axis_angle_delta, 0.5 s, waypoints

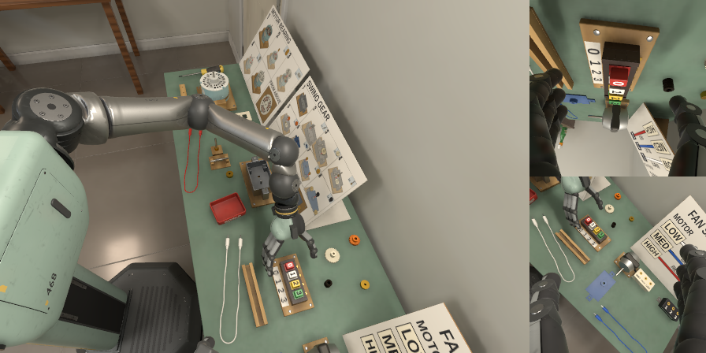R 466 -188 1187, 54 42 -73, 83 -44 35, 126, tips 0 -75 145, 23 74 147, 0 74 147, -23 74 147. L 590 60 885, 13 -58 -81, 97 26 -3, 118, tips 0 69 146, 23 -67 147, 0 -67 147, -23 -67 147. Base. Camera 466 -182 1689, 6 54 -84, 100 -3 5

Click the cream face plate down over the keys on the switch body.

right position: -0.1 0.1 0.0; rotation: -0.99 -0.08 -0.13 0.1
left position: -3.1 10.9 4.1; rotation: 0.24 0.36 0.90 16.8; gripper: 8.6; thumb: 0.0 -1.4 0.0; index: 0.0 2.1 0.0; middle: 0.0 2.1 0.0; ring: 0.0 2.1 0.0
base: 0.0 0.0 0.0
